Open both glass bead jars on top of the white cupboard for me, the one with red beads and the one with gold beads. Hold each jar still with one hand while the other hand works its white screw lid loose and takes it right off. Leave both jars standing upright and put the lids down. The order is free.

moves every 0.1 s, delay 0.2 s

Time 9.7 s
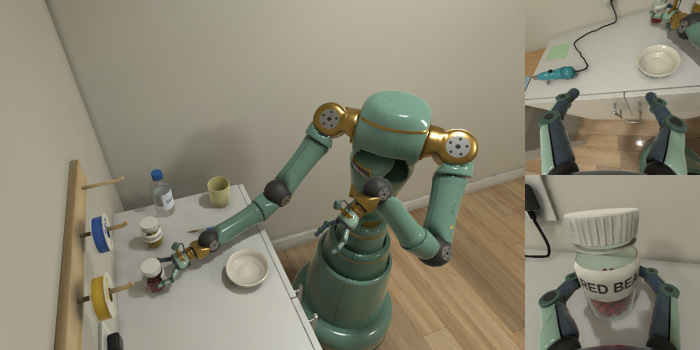C540 R428697377420509440440500580048t500467596i500525596e513681440 L537661377430557457469530590068t500540597i500461597e612680386

hold
hold
R502485500
R503470500500499500500
R511458500500496502500
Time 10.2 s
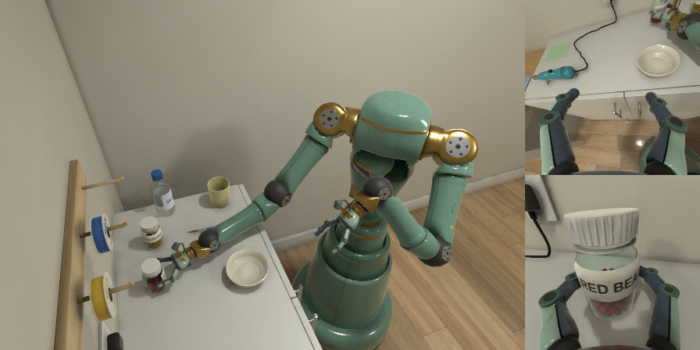C540 R428696377420509440440500580048t500467596i500525596e513681440 L537660377430557457469530590068t500540597i500461597e612680386

R522454498499492504500
R538468494499490505500
R552486491498490505500
R559495490498490506500
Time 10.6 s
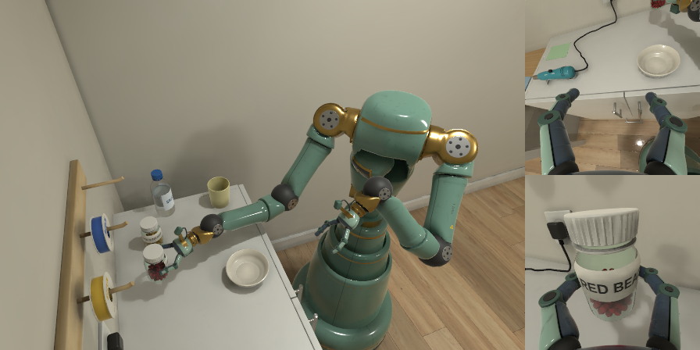C540 R435679376425506434434498575048t500467596i500525596e518684439 L538660377430557457469530590068t500540597i500461597e612680386

R560498489498489506500e527518516
R559499489498489506500
R559499490498489506500
R559499490498489506500
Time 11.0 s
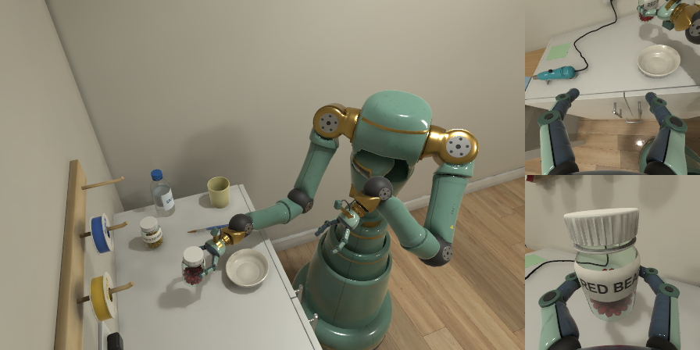C540 R460678370436498423423494564048t500467596i500525596e531694444 L538660377430557457469530590068t500540597i500461597e612680386

R559499489498489506500 L500499500500501499500
R558499489498490506500 L494498497498504492500e496483486
R558500489498490506500 L487496492496509484500e492464474
R556505489497490506500 L479495486494516476500e487446468
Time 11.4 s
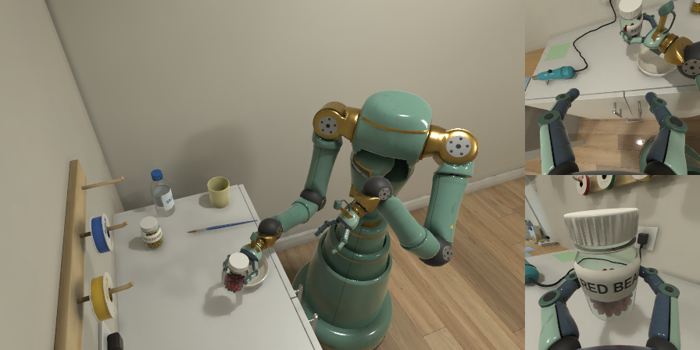C540 R486678365450491414415488550048t500467596i500525596e543698451 L537661377431558458471531591068t500540597i500461597e612679385

R551512491497490506500 L473496483494522470500e477441476
R534522494499493504500 L471500481496525468500e469450491
R516528498500497502500 L471506483498527469500e464461504
R506523500 L479512488499525474500
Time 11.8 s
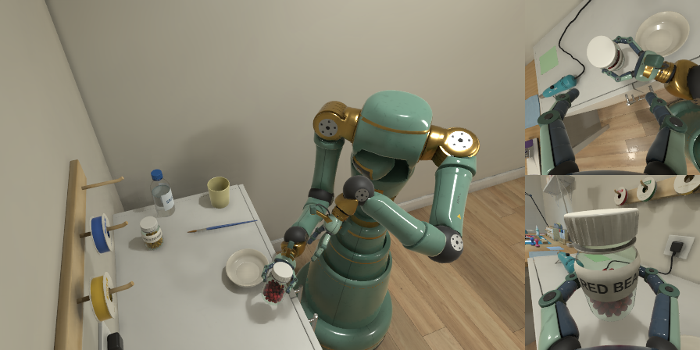C540 R509682360464484408409482538048t500467596i500525596e550701456 L527660370448579468510543590068t500540597i500461597e605659374

R502515501 L489515493500520481500
R501506501 L495512496501513488500
L498507498501508493500
L500504500500504497500
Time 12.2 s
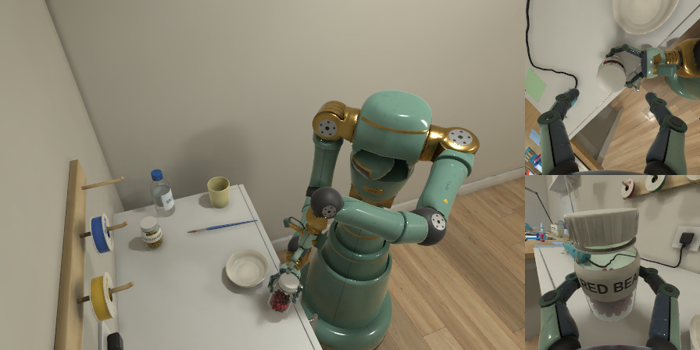C540 R512691360466484407409481537048t500467596i500525596e549701459 L519666365470594481553532578068t500540597i500461597e592646377

L502501501500501499500
L502499501
hold
hold
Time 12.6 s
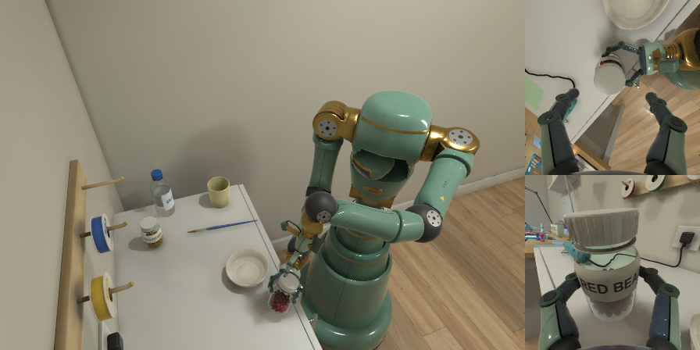C540 R512691360466484407409481537048t500467596i500525596e549701459 L519667365474595484559529576068t500540597i500461597e590645378

hold
R501499500
R500500500
hold
R501499500
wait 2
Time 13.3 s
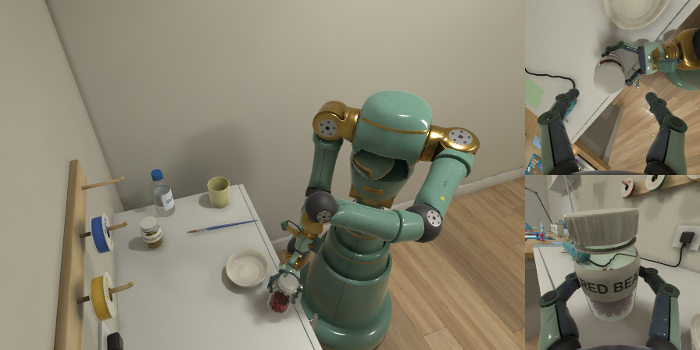C540 R511691360466484407409481537048t500467596i500525596e548701459 L519667365474595484559529576068t500540597i500461597e590645378

L499506498t500495500i500505500
L498512496
L497517495
L496519495i500505500
L496517497t500499500
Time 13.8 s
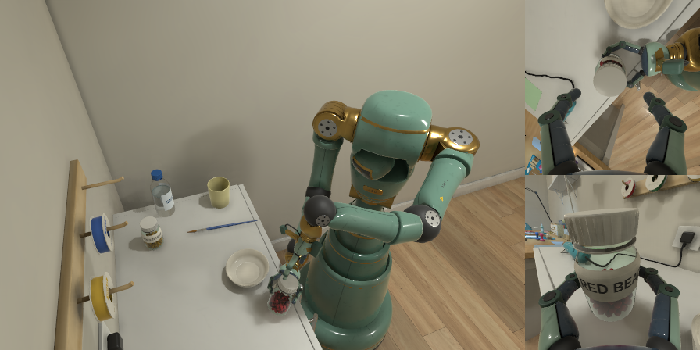C540 R512691360466484407409481537048t500467596i500525596e549701459 L518670364474595484558529576062t500537597i500464597e590645378

L497514498t500502500i500501500
L498510499t500491500i500515499
L500506500t500497500i500501500
L501502500t500491500i500513499
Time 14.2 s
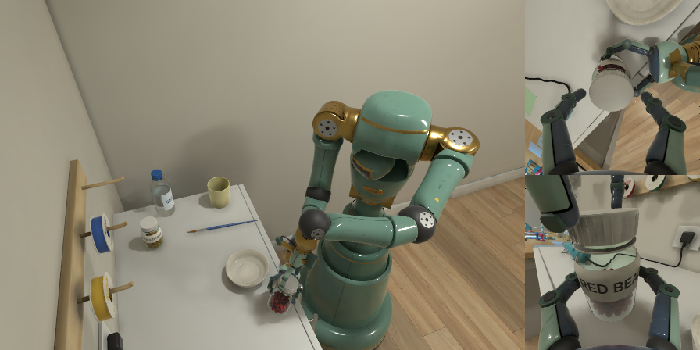C540 R512691360466484407409481537048t500467596i500525596e549701459 L516678362474595484559529576056t500535597i500468597e588648380

Lt500501499i500494500
L501500501
Li500493500
Li500497500
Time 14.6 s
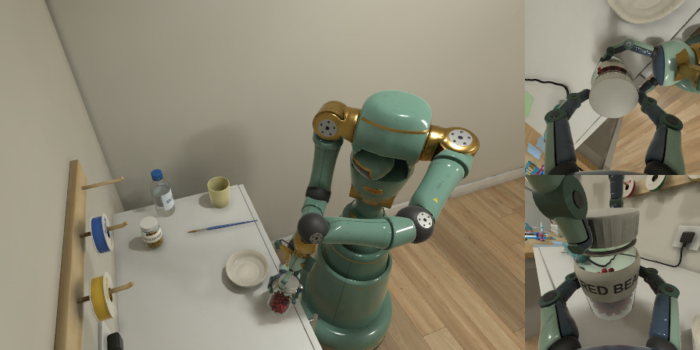C540 R512691360466484407409481537048t500467596i500525596e549701459 L515680361474595484559529576045t500529597i500474597e588649381

hold
Li500501500
hold
hold
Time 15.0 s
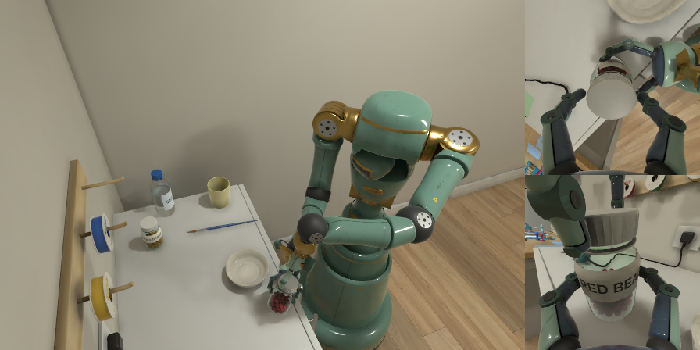C540 R511691360466484407409481537048t500467596i500525596e549701459 L515680362474595484559529576053t500531596i500468597e588649381

L503499500
hold
hold
L502499501
hold
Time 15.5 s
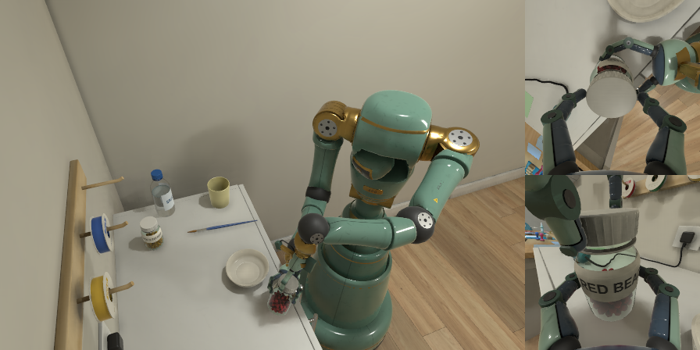C540 R512691360466484407409481537048t500467596i500525596e549701459 L516680361474595484559529576052t500531596i500468597e588649380

hold
Lt500496501i500505500
hold
Li500505500
Lt500498500i500505500
Lt500501500i500500499
Lt500489498i500519496
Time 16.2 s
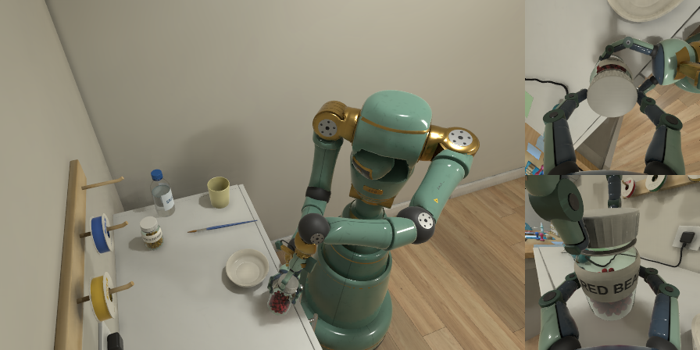C540 R512691360466484407409481537048t500467596i500525596e549701459 L516680361474595484559529576046t500528597i500472597e588649380

Lt500475492i500536485
Lt500465484i500546471
hold
Lt500465482i500546468
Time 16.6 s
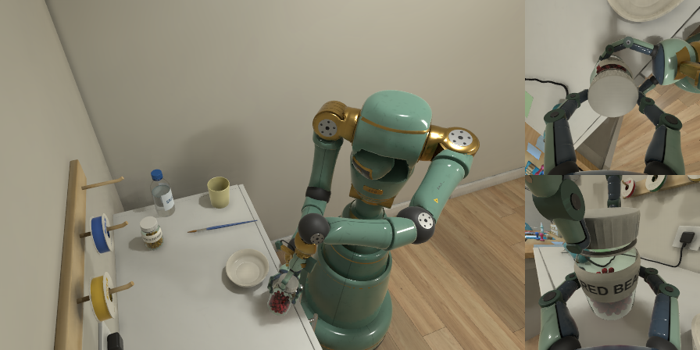C540 R512691360466484407409481537048t500467596i500525596e549701459 L516680361474595484559529576041t500527596i500474596e588649380

hold
hold
L501499501502495501500t500466483
L501498501503489502500
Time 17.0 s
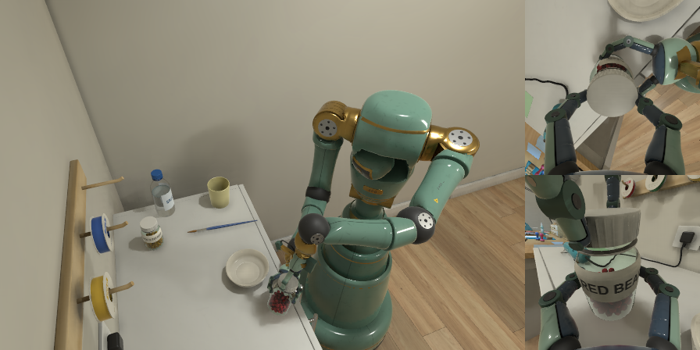C540 R511691360466484407409481537048t500467596i500525596e549701459 L516680361474595483559529576039t500525596i500475596e588649380

L501498501505483503500
L501499501506477504500
Rt500537486 L501499501508470506500e497507504
L502498501510464507500
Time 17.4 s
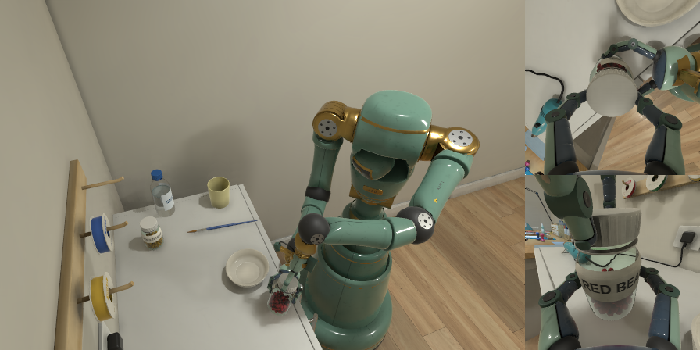C540 R512691360466484407409481536048t500468596i500526597e548701459 L516680361474595484546527585039t500525596i500475596e588649381

R501499502499501500500t500532489 L502498500511457507500
L501498500512452508500i500544469
L501498499513449509500
Ri500452465 L501499499513449509500
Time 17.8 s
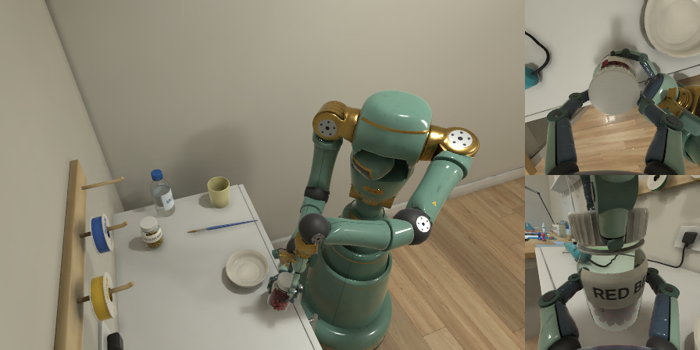C540 R511691359467484407408481535045t500472595i500527597e547701459 L516680362474595485496515599039t500526596i500477596e588652382

Rt500532489i500452464 L502499499513449508500
L502499500513450508500e498500501
L502500500512450508500
L502499499512450507500e499498501
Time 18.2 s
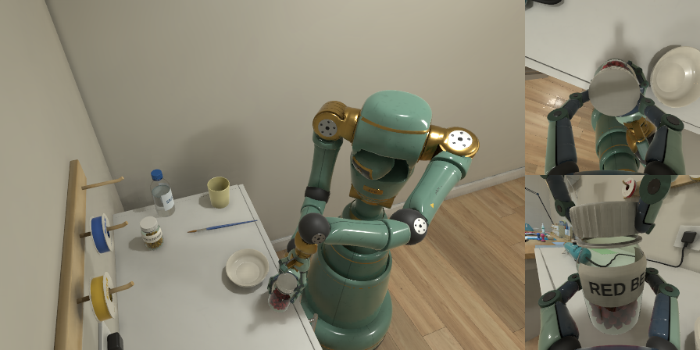C540 R512691359466484407409482536045t500471595i500526597e548701459 L516679362473595485429491569039t500526595i500477596e587654383

L502499500513451508500
L502500500513451508500e500498499
L502500500513451508500
L502499499513450509500e500498499
